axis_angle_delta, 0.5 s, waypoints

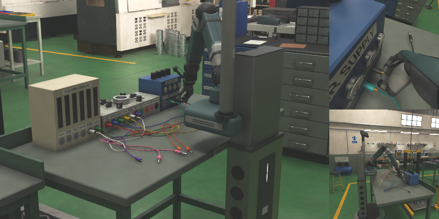R 534 -274 29, 41 39 -82, 4 -91 -41, 0, tips 18 37 105, 20 57 107, 7 45 67. Base. Camera -1110 1776 767, 62 -73 -28, -76 -65 0

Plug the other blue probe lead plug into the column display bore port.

position: -0.2 -0.2 0.1; rotation: -0.62 0.06 0.78 0.1; gripper: 1.4; thumb: 0.0 -1.2 0.2; index: -0.3 1.1 0.1; middle: 0.0 -0.1 0.7
base: 0.0 0.0 0.0
